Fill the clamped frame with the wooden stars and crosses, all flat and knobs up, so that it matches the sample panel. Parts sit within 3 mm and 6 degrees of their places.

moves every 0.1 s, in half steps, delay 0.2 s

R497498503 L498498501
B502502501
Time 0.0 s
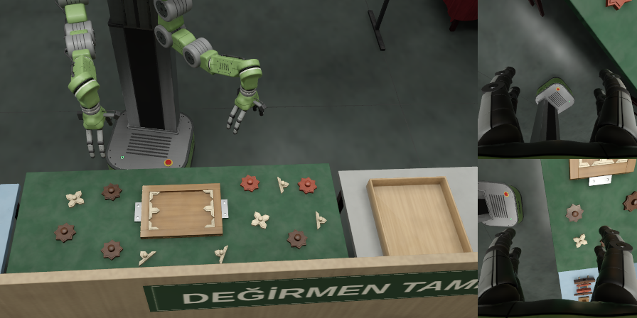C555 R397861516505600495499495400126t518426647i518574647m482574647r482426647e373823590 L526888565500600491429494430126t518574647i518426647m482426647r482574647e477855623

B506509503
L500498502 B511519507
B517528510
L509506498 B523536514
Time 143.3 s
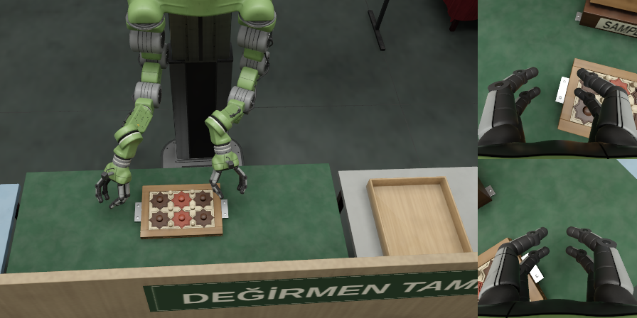C555 R406893471470579446413500549028t518478646i518522646m482522646r482478646e431870577 L512887481520577440405500469060t518538647i518462647m482463647r482538646e522878581

L607496539502486500500
L605498539502486500500
L599498538502488500500
L580500532502490500500
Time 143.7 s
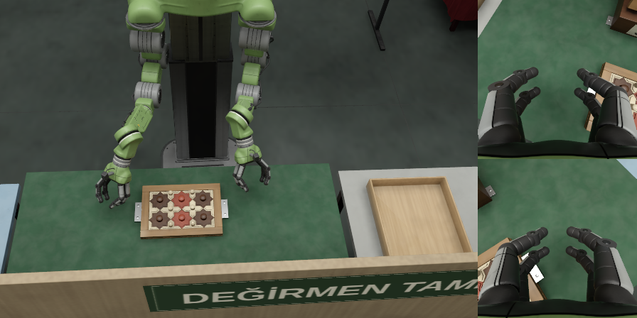C555 R406893471470579446413500549028t518478646i518522646m482522646r482478646e431870577 L536886490526578443409500458060t518538647i518462647m482463647r482538646e528879589

L559502524
L532500513
hold
hold
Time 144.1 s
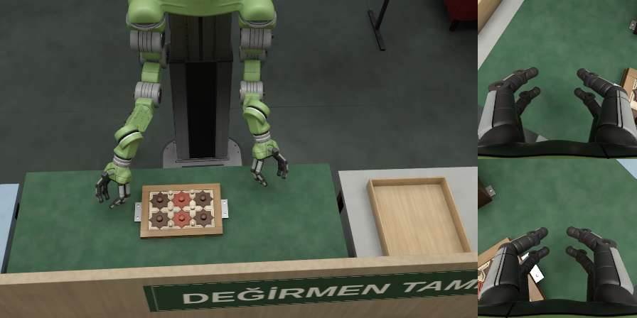C555 R406893471470579446413500549028t518478646i518522646m482522646r482478646e431870577 L551886496528579445411500454060t518538647i518462647m482463647r482538646e532880594

L500500502
hold
hold
L500500504
hold
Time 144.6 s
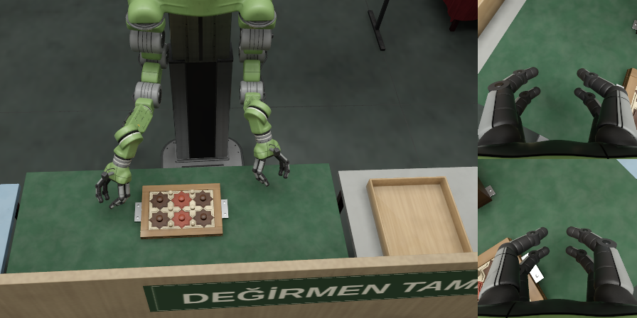C555 R406893471470579446413500549028t518478646i518522646m482522646r482478646e431870577 L552886496529579446412500453060t518538647i518462647m482463647r482538646e532880594

hold
hold
hold
hold
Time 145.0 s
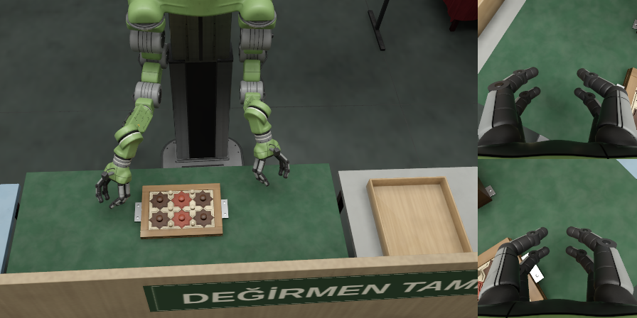C555 R406893471470579446413500549028t518478646i518522646m482522646r482478646e431870577 L552887496529579446412500453060t518538647i518462647m482463647r482538646e532880594

hold
hold
hold
hold
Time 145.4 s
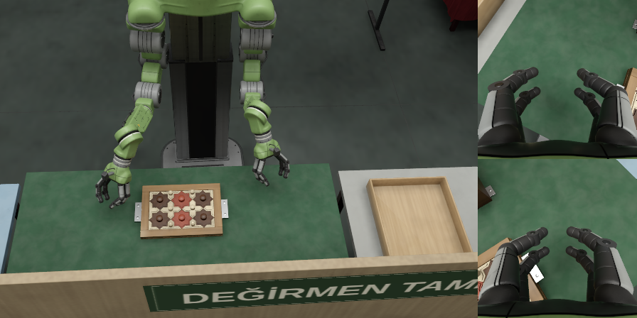C555 R406893471470579446413500549028t518478646i518522646m482522646r482478646e431870577 L552887496529579446412500453060t518538647i518462647m482463647r482538646e532880594

hold
hold
hold
hold
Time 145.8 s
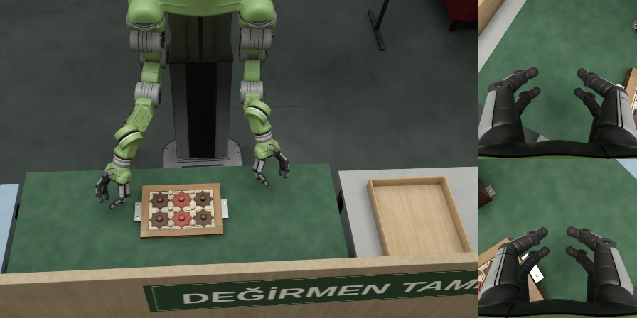C555 R406893471470579446413500549028t518478646i518522646m482522646r482478646e431870577 L552887496529579446412500453060t518538647i518462647m482463647r482538646e532880594

done
